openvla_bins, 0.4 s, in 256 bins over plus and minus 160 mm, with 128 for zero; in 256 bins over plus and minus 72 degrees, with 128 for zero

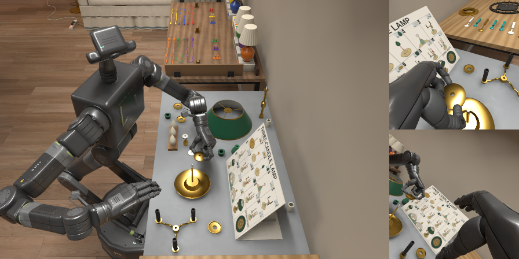R -167 224 1010, 51 29 81, 61 -79 -10, 96, tips 15 -12 123, 21 106 124, 4 106 125, -13 107 122, -28 104 102. L 18 119 1328, -33 89 33, -74 -46 49, 27, tips 16 -19 107, 16 -76 108, 6 -45 63, -10 -43 56, -22 -42 51. Base. Camera 1197, 0 -73 -69

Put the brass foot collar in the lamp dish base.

128 128 128 128 128 128 255 128 128 128 128 128 128 128 128 128 128 128 128 128 128 128 127 140 138 128 128 128 31 128 128 128 128 128 128 128 128 128 128 128 128 128 128 128 128 128 128
